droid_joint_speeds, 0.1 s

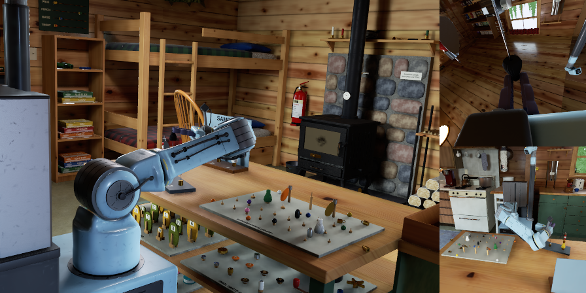R joints 2 77 66 62 -10 121 35, 511 353 182, -85 50 16, -51 -86 0, 11. Torso joints 464. Base. Camera -427 -871 432, 67 72 -19, 74 -67 6

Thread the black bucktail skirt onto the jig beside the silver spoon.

[0.00, 0.09, -0.04, 0.02, -0.05, -0.02, -0.08, 0.88, 0.000, 0.000, 0.000, 0.00]
